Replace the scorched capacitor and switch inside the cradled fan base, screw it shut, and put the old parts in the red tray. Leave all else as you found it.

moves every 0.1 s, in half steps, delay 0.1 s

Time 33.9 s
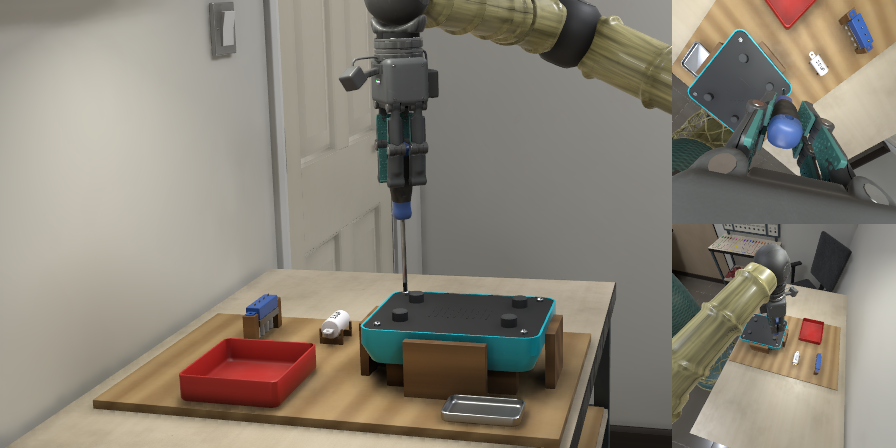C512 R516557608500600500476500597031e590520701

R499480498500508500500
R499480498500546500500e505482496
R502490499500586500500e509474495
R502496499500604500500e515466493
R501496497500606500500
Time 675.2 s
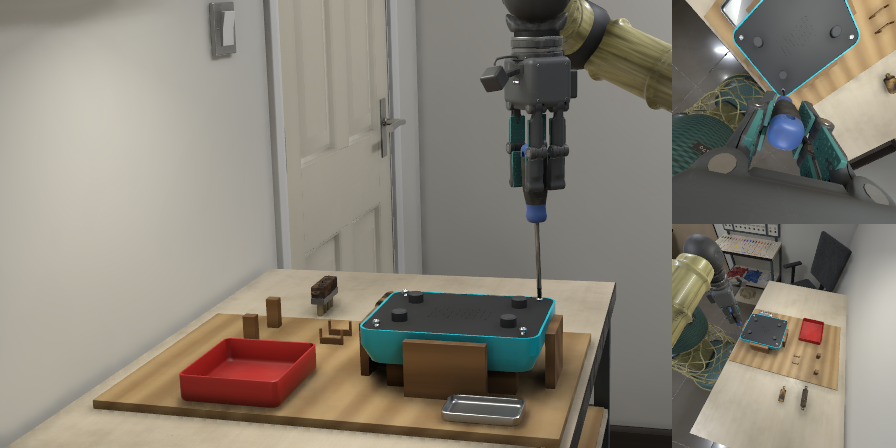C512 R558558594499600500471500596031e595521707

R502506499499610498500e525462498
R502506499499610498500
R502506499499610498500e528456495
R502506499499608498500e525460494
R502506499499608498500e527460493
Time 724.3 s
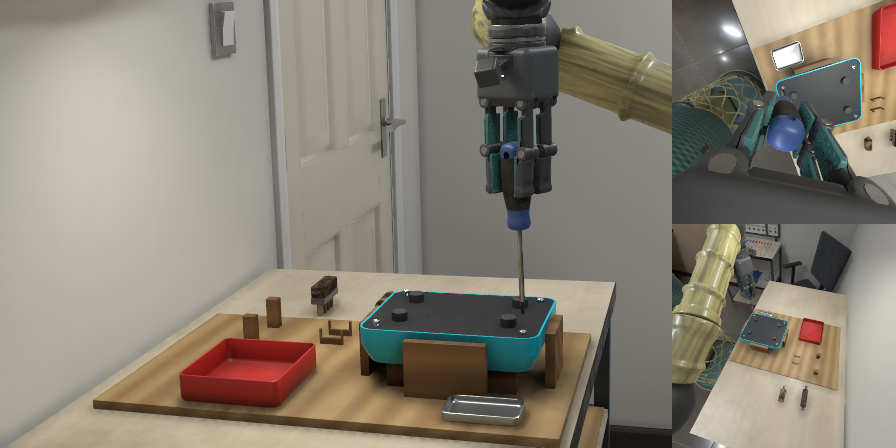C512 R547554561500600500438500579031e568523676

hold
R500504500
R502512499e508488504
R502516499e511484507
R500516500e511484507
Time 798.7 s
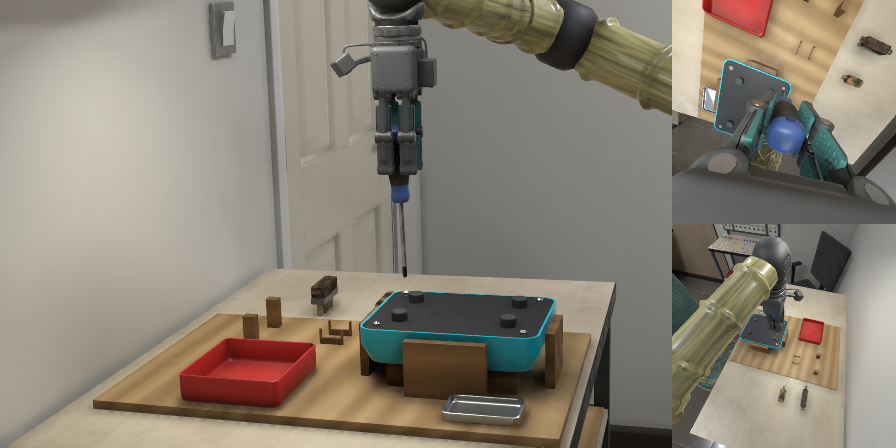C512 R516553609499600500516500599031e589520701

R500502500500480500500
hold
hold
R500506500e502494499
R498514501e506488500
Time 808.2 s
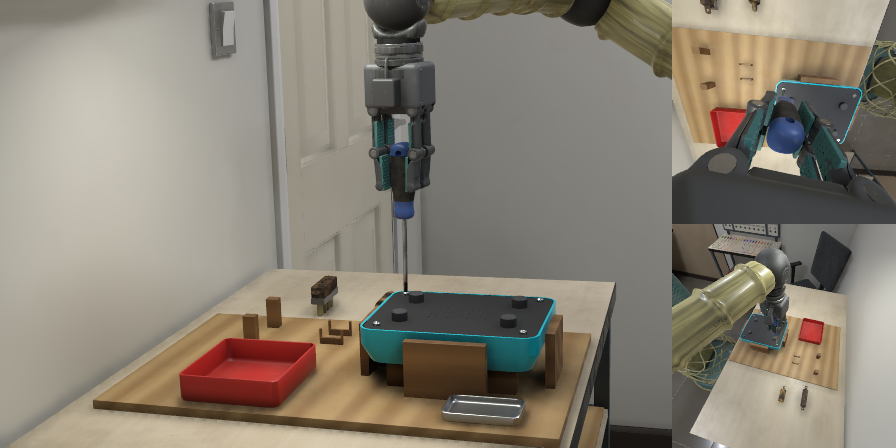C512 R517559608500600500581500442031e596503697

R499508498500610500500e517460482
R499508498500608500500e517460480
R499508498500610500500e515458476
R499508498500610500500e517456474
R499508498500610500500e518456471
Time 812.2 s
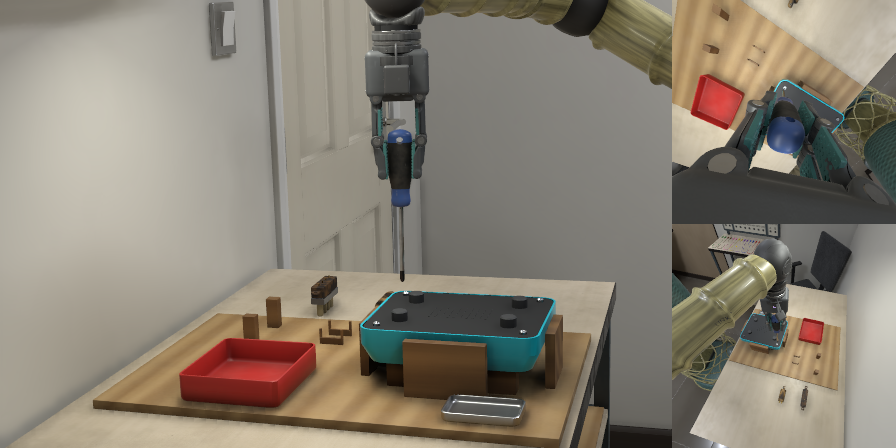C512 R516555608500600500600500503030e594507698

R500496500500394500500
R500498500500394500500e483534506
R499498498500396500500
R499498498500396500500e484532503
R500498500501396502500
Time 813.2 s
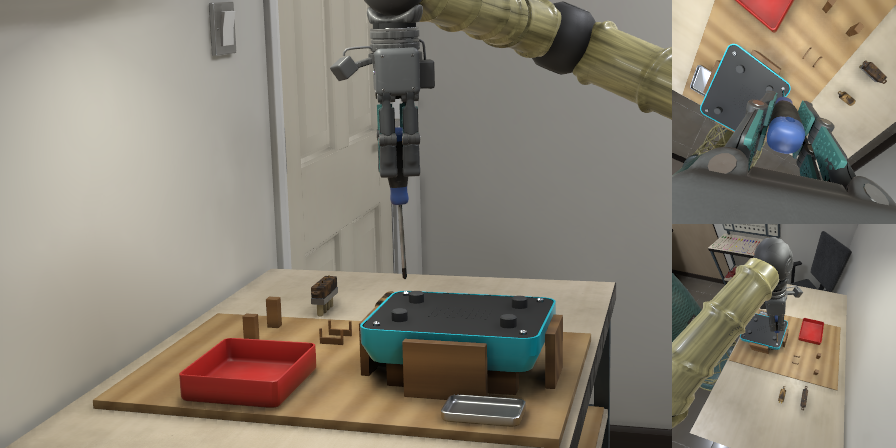C512 R516554609500600500498500600030e588522701

R500506500
R500512500
R499516498
R499518498
R500516500
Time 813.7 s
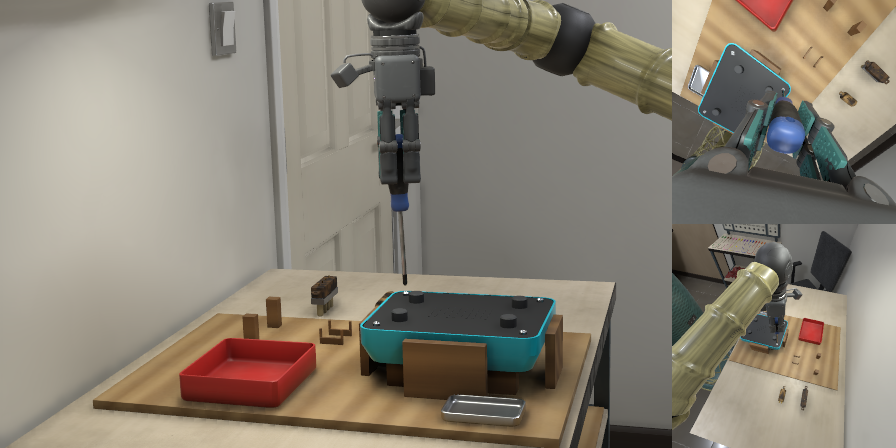C512 R516556609500600500499500600030e588523701

R500512500
R500508500
R500506500500508500500e499506503
R500506500500544500500e503498503
R500506500500582500500
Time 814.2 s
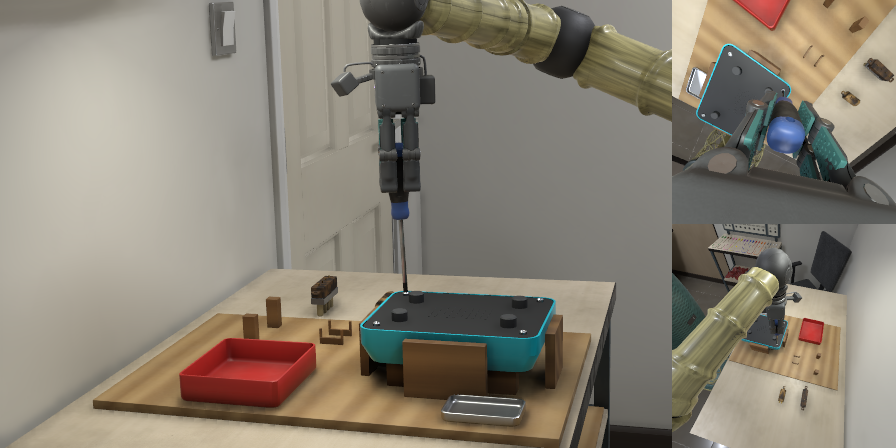C512 R516559609500600500501500600030e588524702

R502506499500600500500e513476500
R502506499500602500500
R502506499500602500500e514474498
R502506499498604501500
R502506499498604501500e514474498
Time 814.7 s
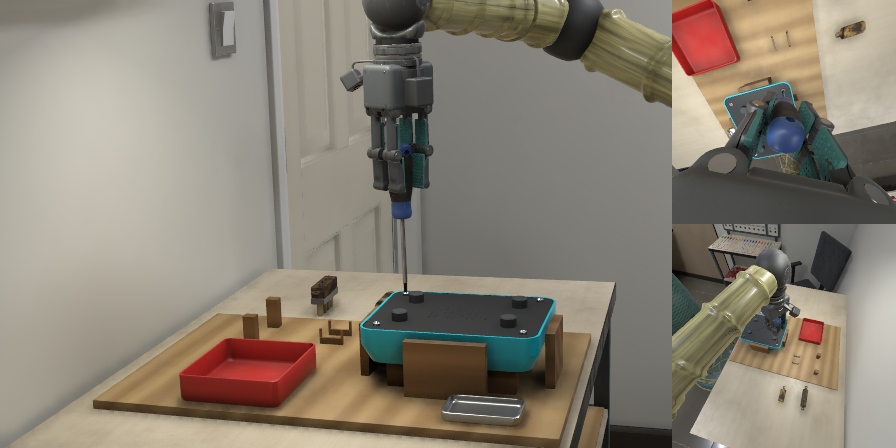C512 R516559609500600501583500556031e591517701

R499506498500606500500
R501506497500608500500e514466491
R501504496500610500500
R501504497500608500500e516466491
R501504497500608500500e513468489
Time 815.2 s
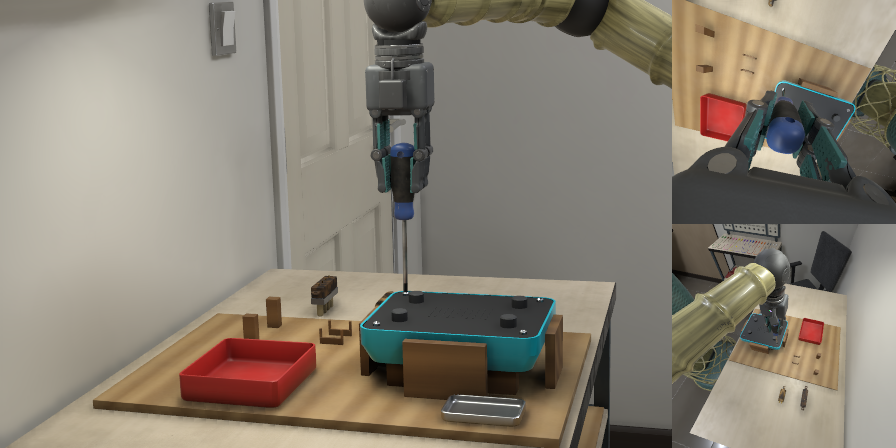C512 R517560609500600500592500460031e595507699

R501504496500608500500
R499504496500594500500e514464485
R499504498500566500500
R499504498500546500500
R500504500500540500500e504490494
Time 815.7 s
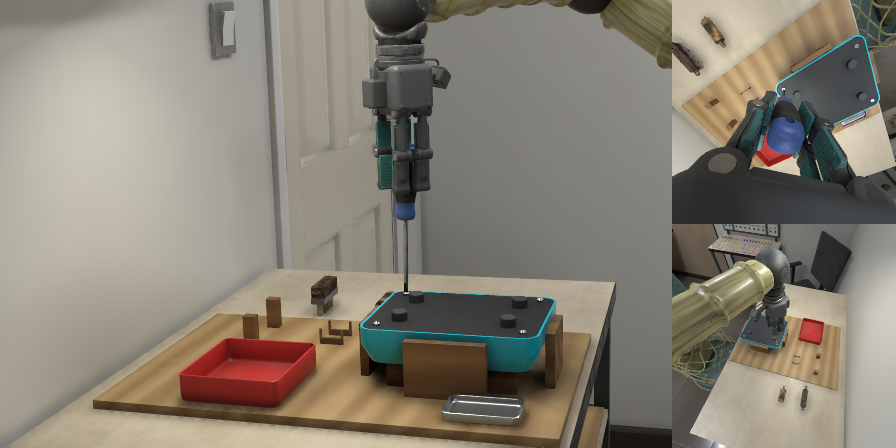C512 R517560608500600500537500407030e599498695

R500500500500490500500
hold
hold
hold
hold
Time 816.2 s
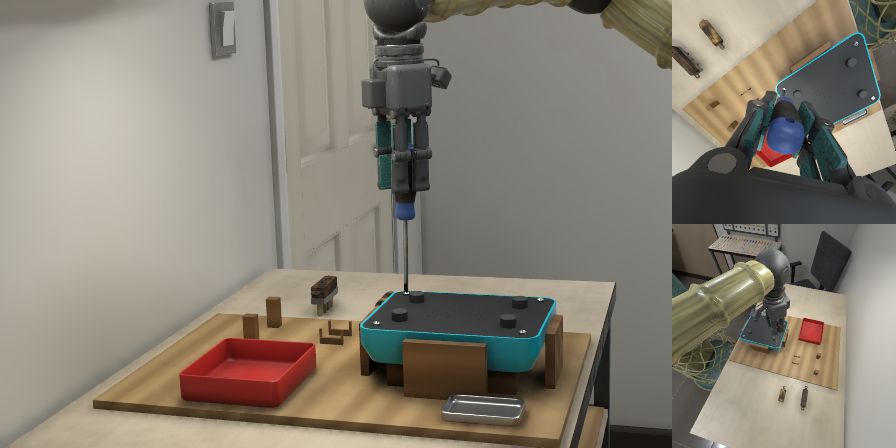C512 R517560608500600500538500407030e599498695

R499502498500510500500
R500502500500518500500
R500502500500520500500
R500502500500520500500
R499502498500520500500
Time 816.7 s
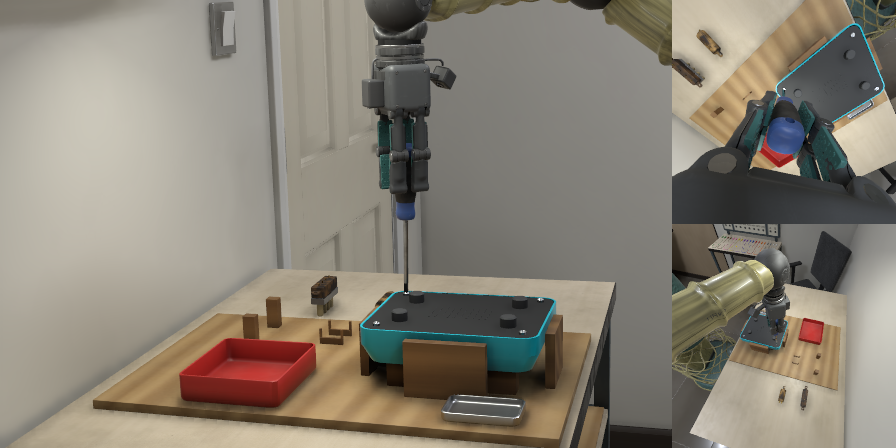C512 R517560608500600500528500404030e600497695

R499502498502522499500e501494496
R500500500500496500500
hold
hold
hold
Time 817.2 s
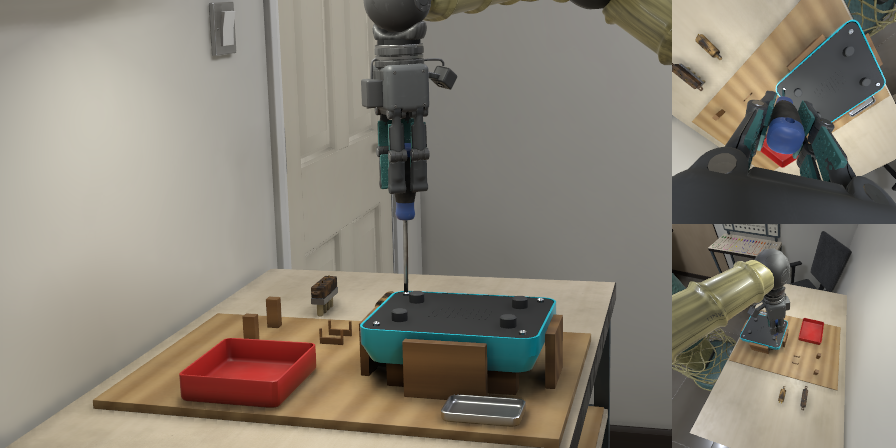C512 R517560608500600499524499403030e600496695

hold
R499498498
R500496500
R500488500
R501480497
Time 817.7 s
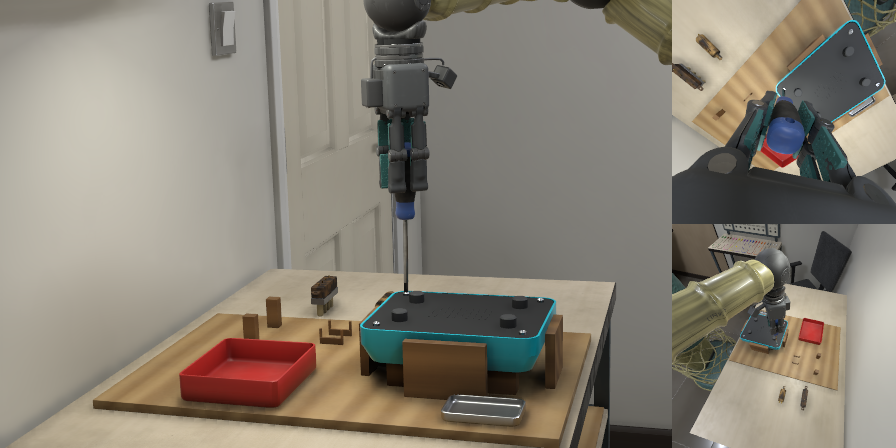C512 R517559608500600500524500403030e600496695

R501486497
hold
R498500501
hold
R499496498
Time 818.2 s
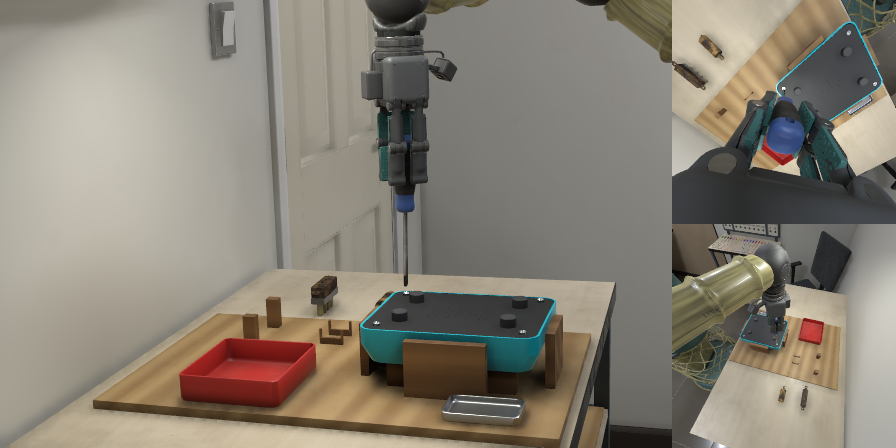C512 R517557608500600500524500403030e600495694

R497486499
R489478504500498500500
R451486518502488493500
R409502531506476486500e437528461
R379514535508464480500e411542440
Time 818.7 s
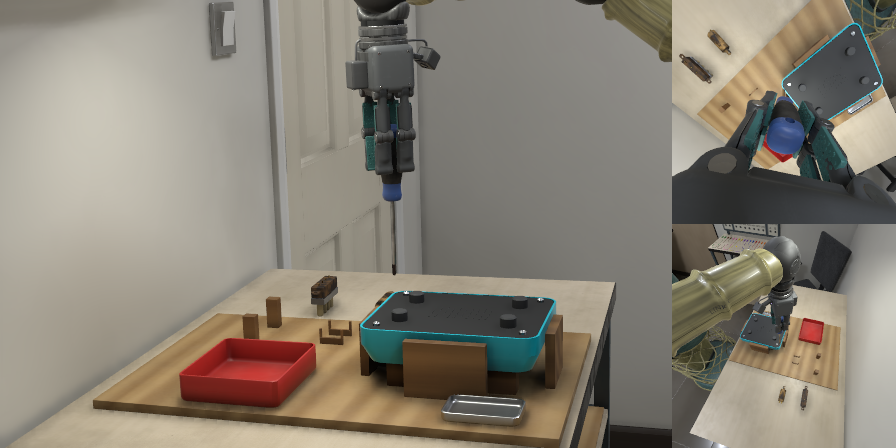C512 R510553611504600501530499405030e598495692

R370518533512458479500e400542419
R373520528515456481500e399542400
R375526523517454482500e403546388
R378532520518454484500e406550379
R382532519520454485500e416552369
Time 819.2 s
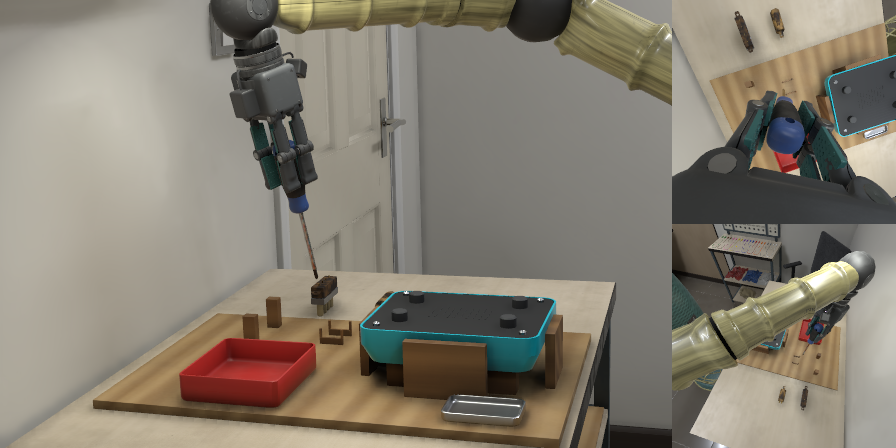C512 R475559619521596516564499423030e572507669

R390532517523454486500e424558363
R401536513524454488500e433560364
R424554506524458488500e456550384
R451570499521464493500e470538428
R476572497514478498500
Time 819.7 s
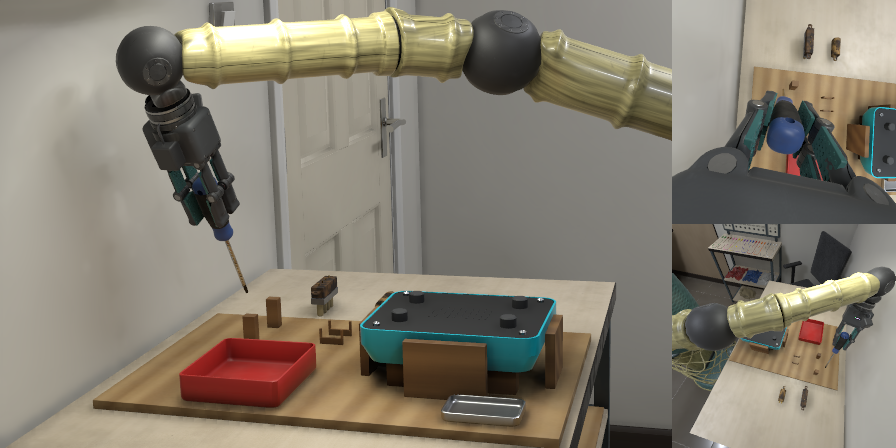C512 R450571623523588541589499454030e553523634

R492566501504492501500
R499544503
R501526497
R494518483494500502500
R488524470487500506500
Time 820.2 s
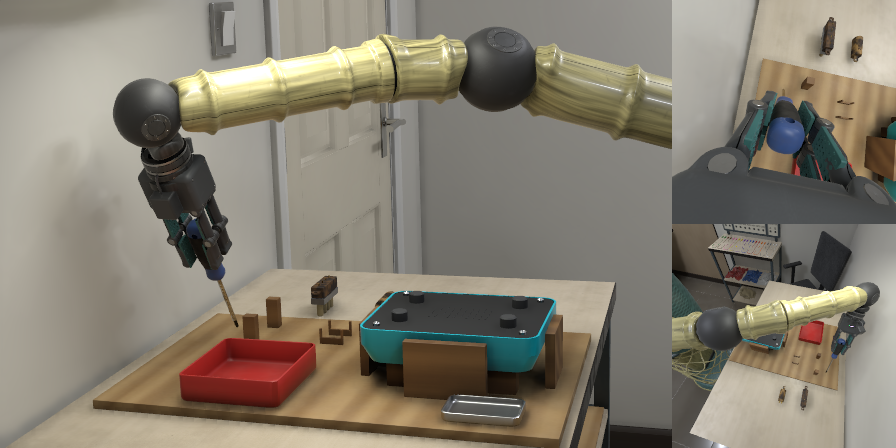C512 R448584622520587546591500460031e551528631

R484534463476500510500
R484542463467500515500
R489544472461502515500e507514567
R491542478461502515500e510518577
R491546480463500514500
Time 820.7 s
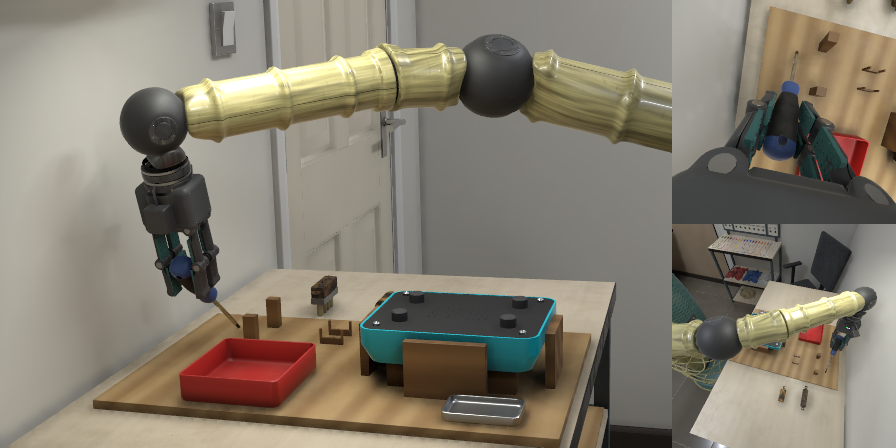C512 R444593613510597523591501460031e551531637

R491554480465500515500
R491562480472500511500
R492566482482500508500
R493560485e497536516
R497546490
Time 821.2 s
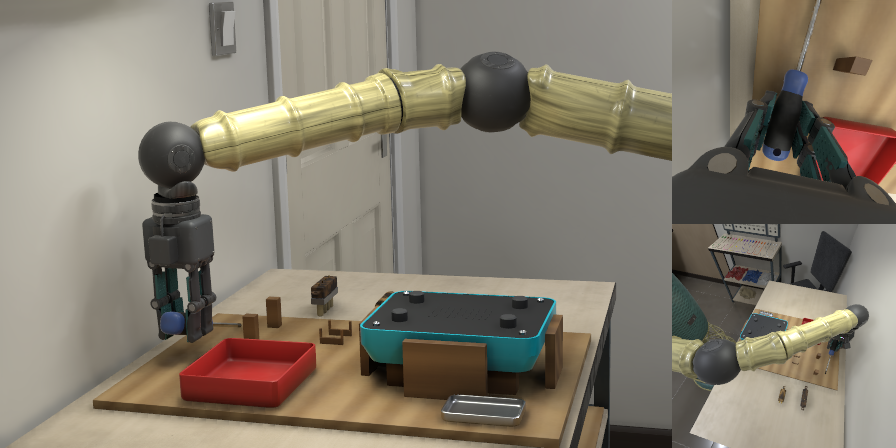C512 R441608608500600502591500459031e552538650

R499526496
hold
hold
hold
R500500500500500500500
hold
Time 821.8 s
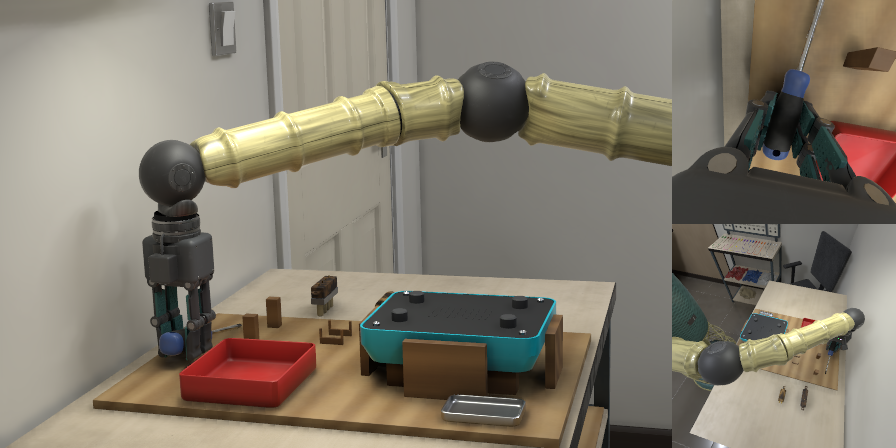C512 R441612607500600502591501459030e551542650

hold
hold
R500500500500500500512
hold
hold
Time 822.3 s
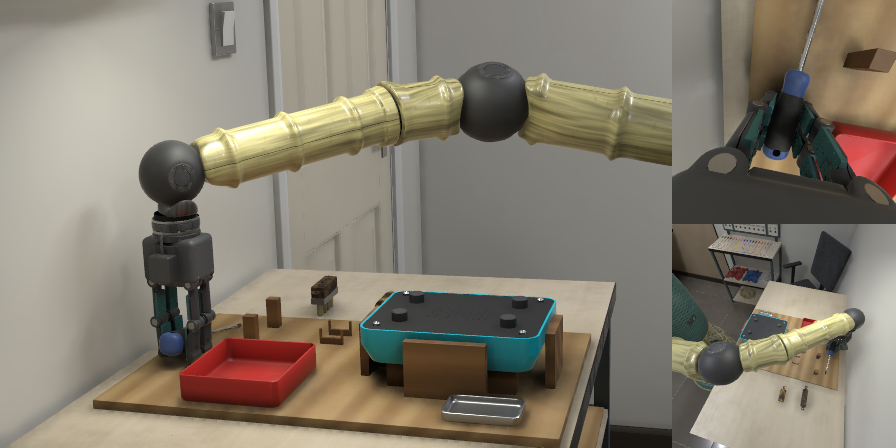C512 R441612607500600502591501459030e551542650

hold
hold
hold
R502472499498500501500
R502444499
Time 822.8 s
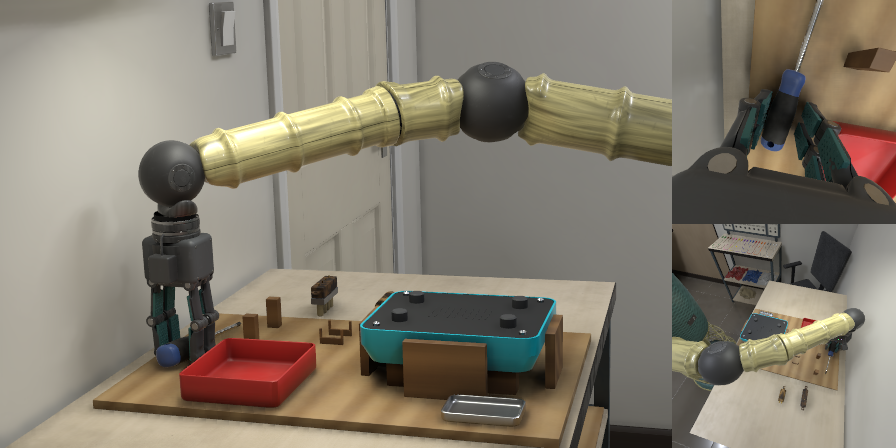C512 R441612607500600502591501459042e551542650

R502430499498500501500
R500432500e505474496
R501432502500498500500e506476498
R507434510500496500500
R529450539500496500500
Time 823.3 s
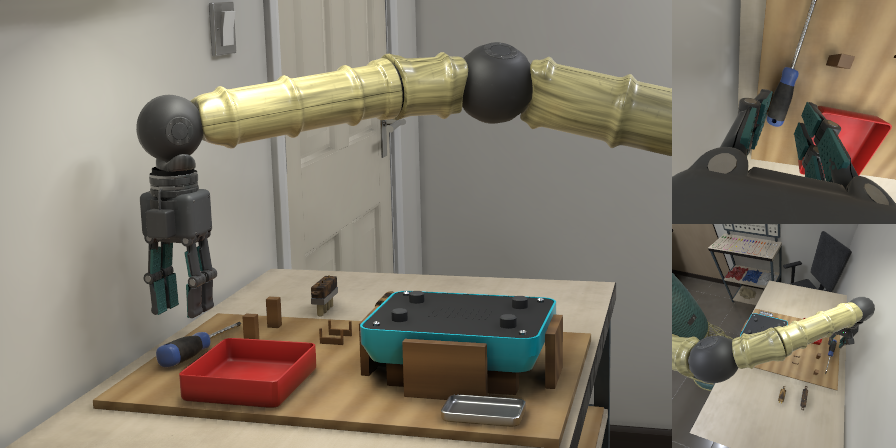C512 R441598607500600500591500460042e553534650

R552474571500496500500
R565490592499496498500e556472610
R571496597499496498500e560482613
R572498592499496498500e564486608
R572498592499496498500e565488599
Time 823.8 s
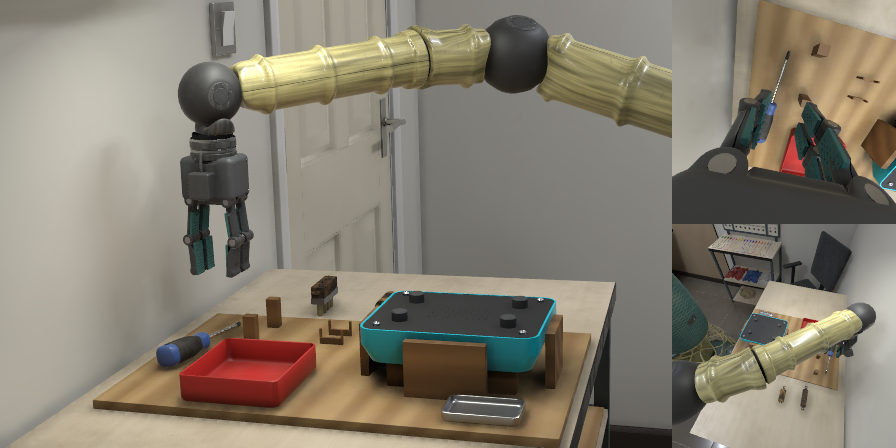C512 R455589625500600501593501464042e565525672

R571500597499496498500e570490595
R571500597499496498500e571494589
R571500597499496498500e574498586
R570500593500496500500e574500579
R570504593502496499500e574502573
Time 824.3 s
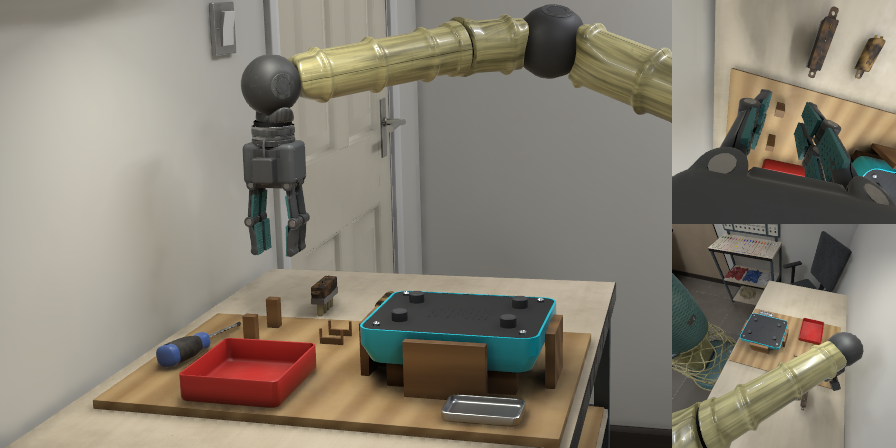C512 R474588651499600500594501467043e584523698

R565506584501496497500e569506564
R543520555499496498500
R519532525
R504526507
hold
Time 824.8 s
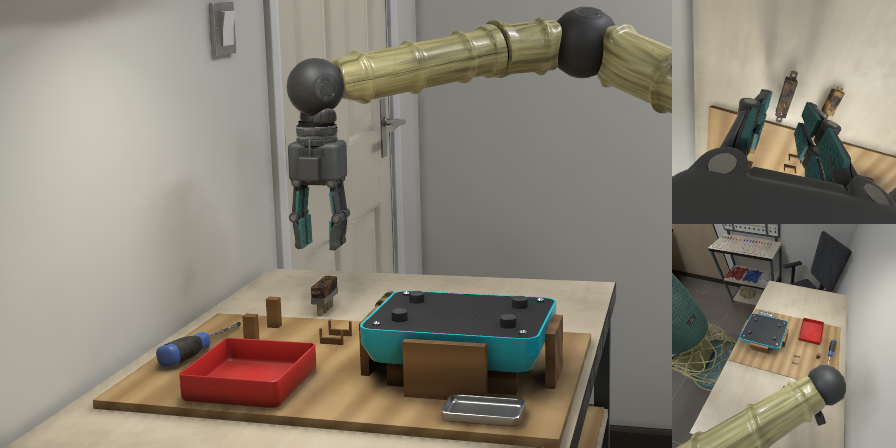C512 R487592669499600500596501470042e599525712

R501498497
hold
hold
hold
hold
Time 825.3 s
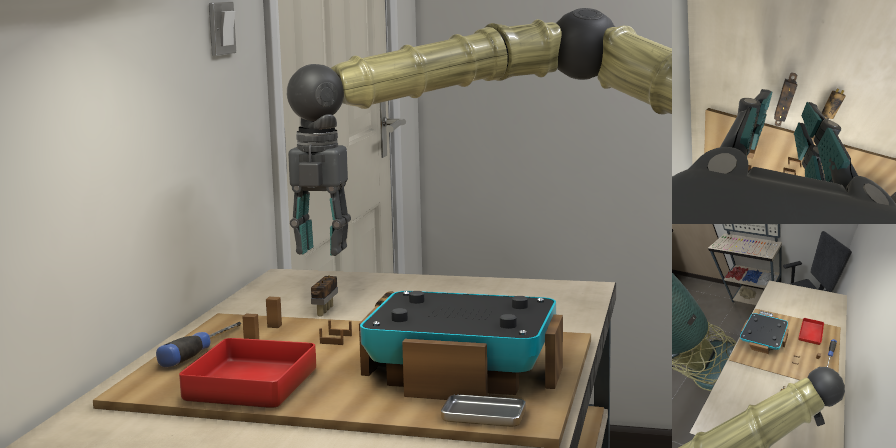C512 R487594669500600500595500470042e599525712

R501516497500500500493
R501532497
R502546499
R502550499e496524506
R502544499e496524506
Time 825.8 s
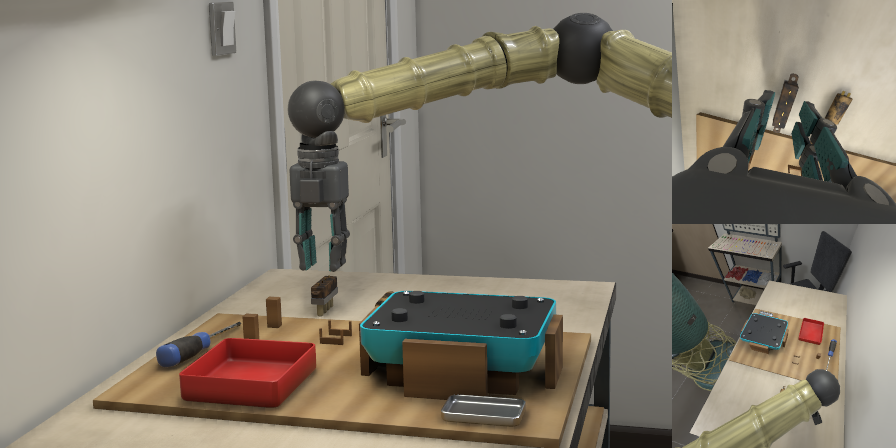C512 R488601669500600500595500470035e598527713

R500536500e497516503
R499524498e496510501
R501518497
hold
hold
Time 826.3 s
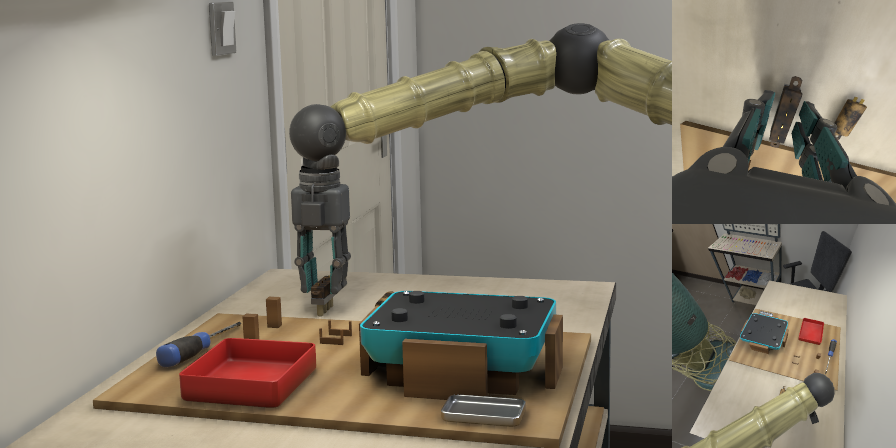C512 R488609669500600500595500470035e597531713

R500500500
hold
R499500498500500500465
hold
hold
hold
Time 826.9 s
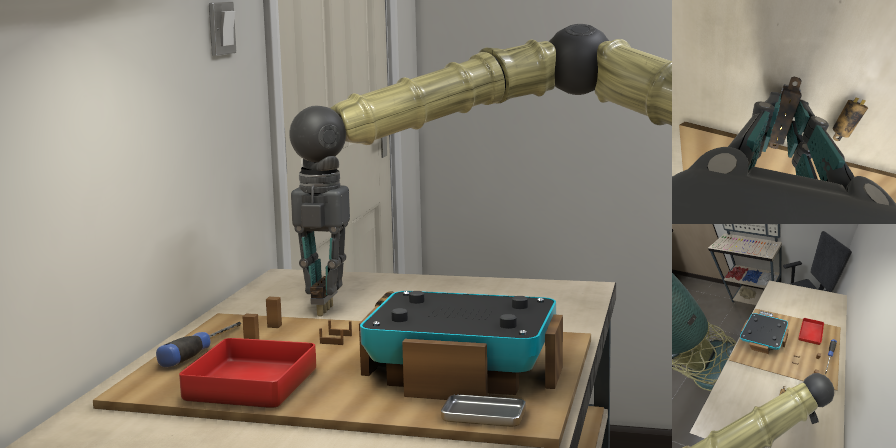C512 R488609669500600500595500470020e597532713

hold
hold
R500486500
R500470500
R501446497
R501430496e504476494
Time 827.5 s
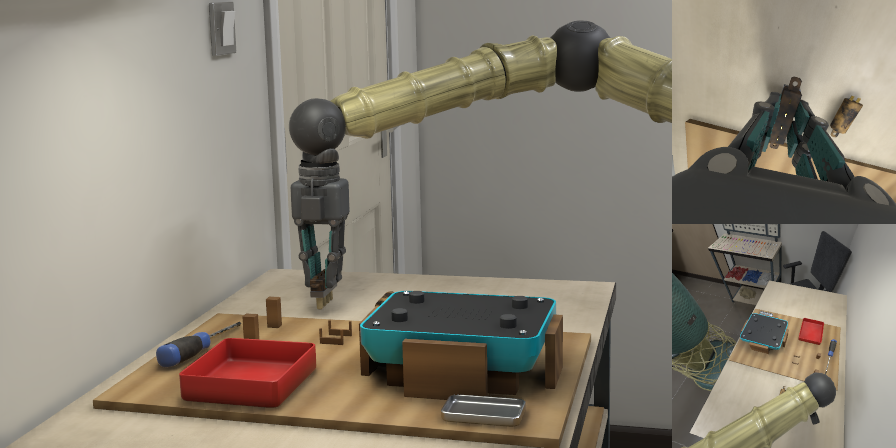C512 R488605669500600500595500470020e597530713

R496422487e498474488
R488432470e489472478
R477456436e467476462
R467486405e448486449
R463500392e439492442
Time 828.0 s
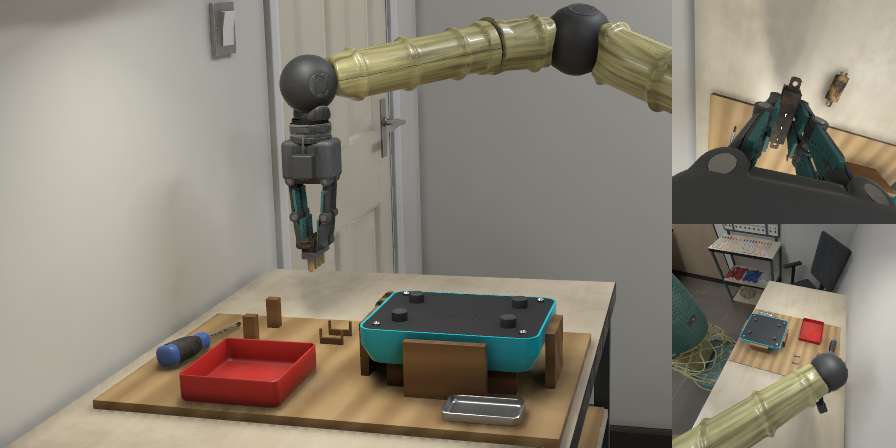C512 R484589659500600500596500470020e595523708

R464502394e441494439
R466500395e442496437
R463500392e443496432
R463500390e443498428
R463500392e445500425
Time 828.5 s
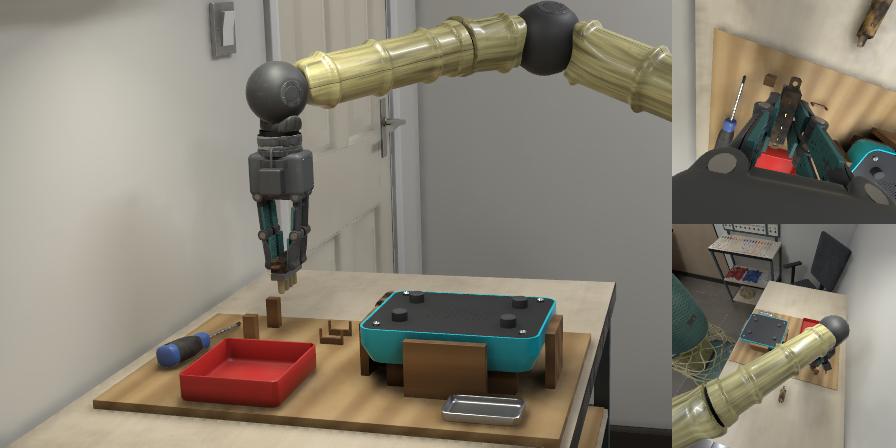C512 R474590630500600501595500470020e579521691

R466500393e446502423
R464500394e449502420
R464500394e452504417
R464500394e453508414
R464502396e457512413
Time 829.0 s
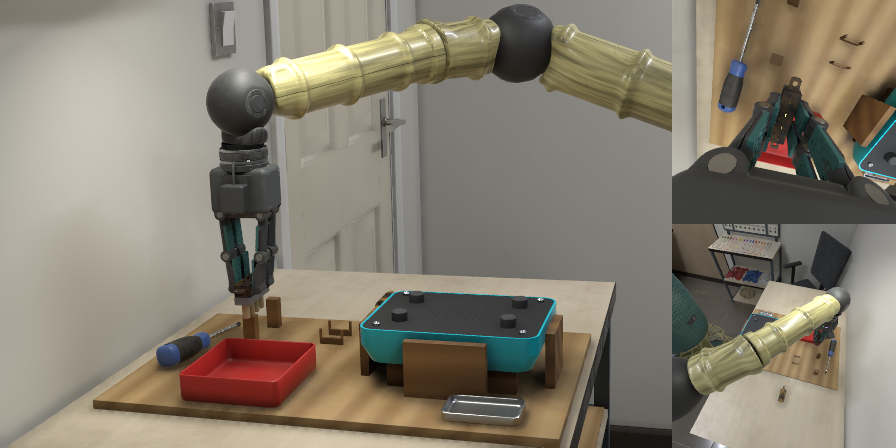C512 R464590601500600501595500470020e565522669

R466510402500502500500e462516414
R477534430e470524440
R488556462
R496560489499500503500
R499548498
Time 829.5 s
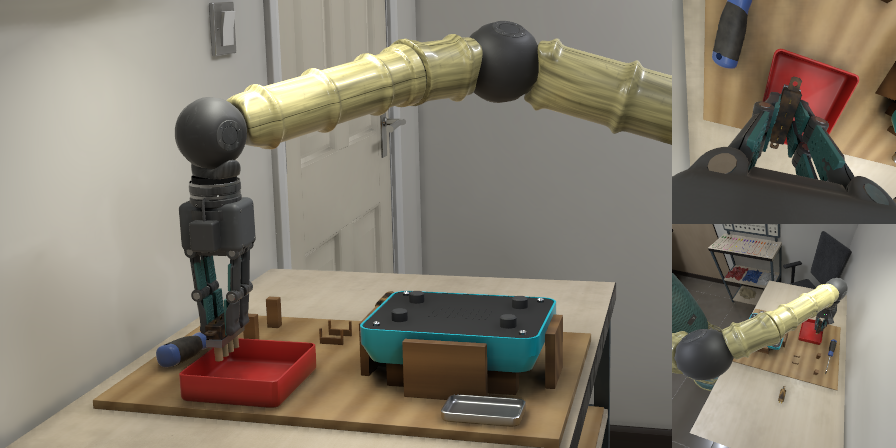C512 R458599582501600501595500469020e555527650

R502530499
R502516499
R500506500
hold
hold
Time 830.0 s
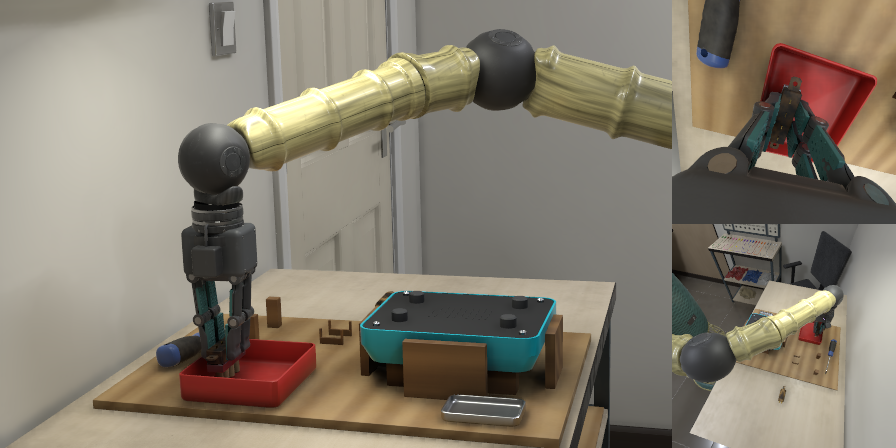C512 R458605582500600501595500469020e554530650

hold
R500502500
R500506500
R500510500
R500500500
hold
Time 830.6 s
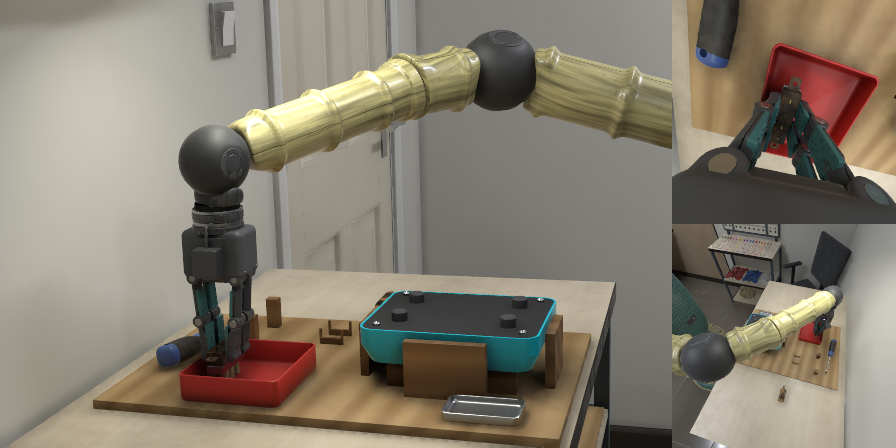C512 R458605582500600500595500469020e554530650

hold
hold
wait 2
R500500500500500500515
hold
hold
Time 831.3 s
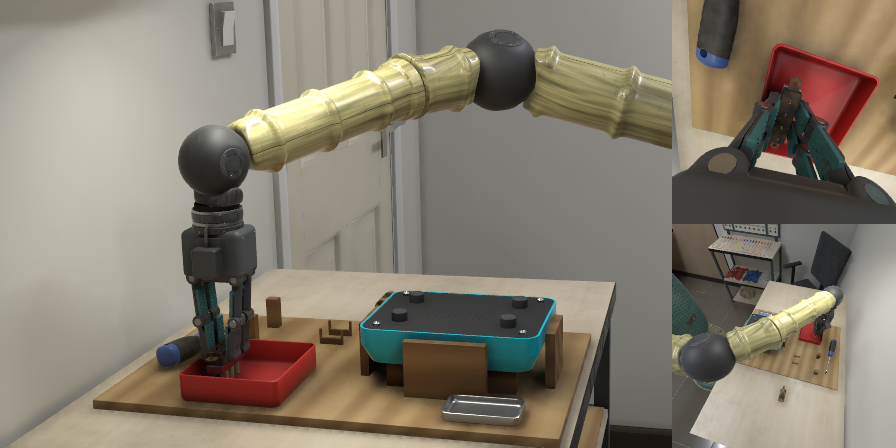C512 R458605582500600500595500469027e554530651

hold
hold
hold
hold
hold
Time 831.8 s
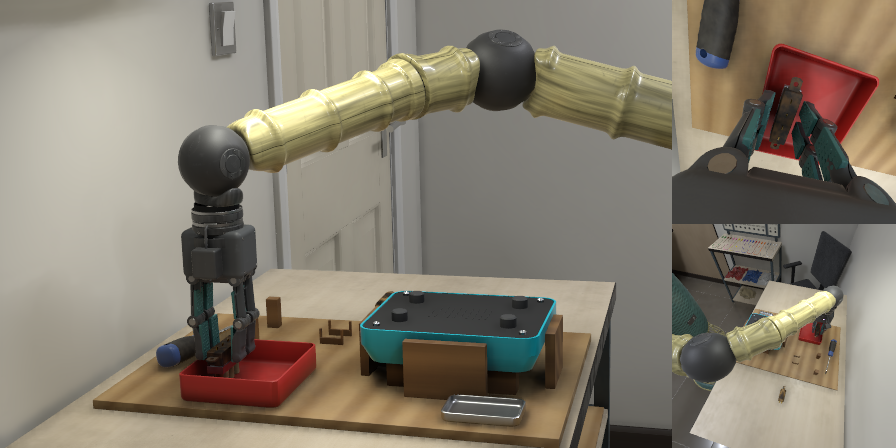C512 R458605582500600500595500469035e554530651

hold
R502494499500500500503
R502470499
R504446505
R519442527e520468529
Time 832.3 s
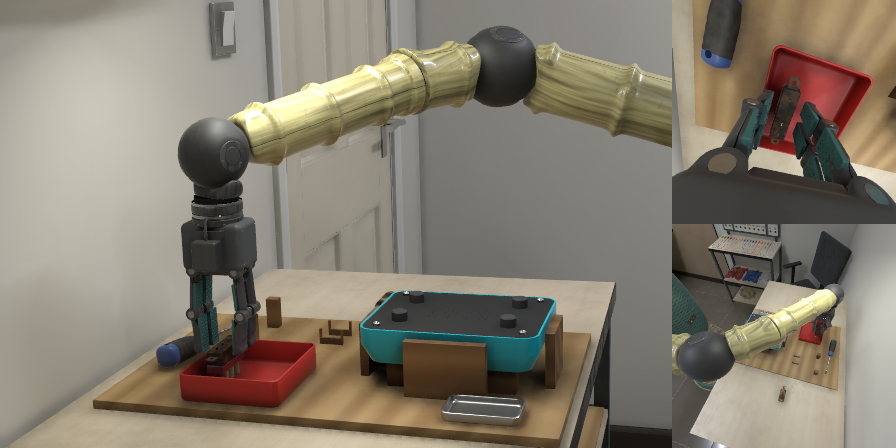C512 R458601582500600500595500469038e555529650

R537456555e532468561
R551478580e543474587
R562492594e551480599
R567500596e558486603
R567500598e561488598
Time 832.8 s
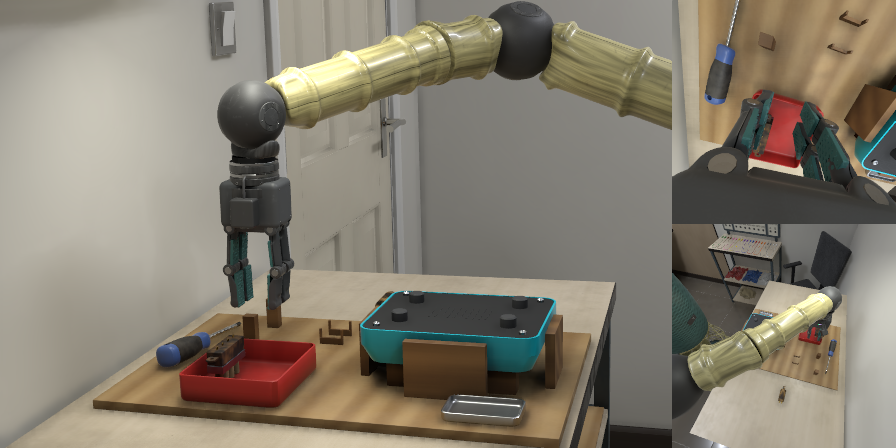C512 R470594601499600501595501469038e565521668

R565498599e564488593
R565500599e566494588
R565500599e569496585
R567500598501498497500e572500582
R567498598e576502579
